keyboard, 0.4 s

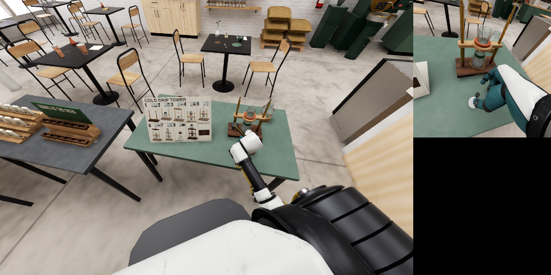R 189 635 466, -29 92 27, 68 0 74, 26, tips 15 19 124, 15 75 125, 6 44 74, -10 40 66, -22 39 60. Base. Camera 781, 0 79 61, 100 0 0

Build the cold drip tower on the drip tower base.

> f1 w2
